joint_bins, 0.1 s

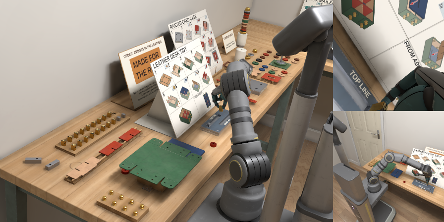R joints 34 36 -43 79 53 56 -94, 335 -459 62, -18 -27 -95, 98 -5 -18, 2, tips 13 29 104, 13 50 105, 5 37 53. Torso joints 403. Base. Camera -196 1185 887, 38 -80 -46, -87 -48 12

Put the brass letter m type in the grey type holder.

129 129 130 130 130 126 124 0 128 128 128 128 128 128 128 128 128 128 128 128 128
